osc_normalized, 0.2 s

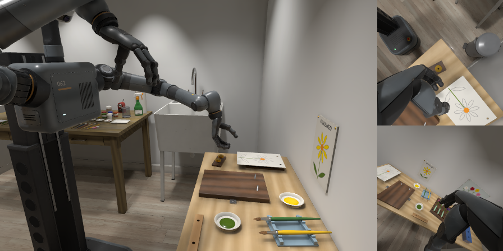R 488 -167 440, 0 0 -100, 100 0 0, 96, tips 17 -13 122, 29 106 123, 6 107 125, -18 107 121. L 692 325 115, 81 8 -58, 57 6 82, 40, tips 17 -18 123, 26 -75 125, 6 -75 125, -15 -76 121. Base. Camera 810 -711 487, -29 92 -28, 95 30 -2

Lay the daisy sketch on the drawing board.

[0.000, 0.000, 0.000, 0.000, 0.000, 0.000, -1.00, 0.000, 0.000, 0.000, 0.000, 0.000, 0.000, 0.000, 0.000, 0.000, 0.000, 0.000, 0.000, 0.001, -0.004, -0.002, 0.000, 0.000, 0.000, 0.17, 0.000, 0.000, 0.000, 0.000, 0.000, 0.000, 0.000, 0.000, 0.000, 0.000, 0.000, 0.000, 0.000, 0.000, 0.000]
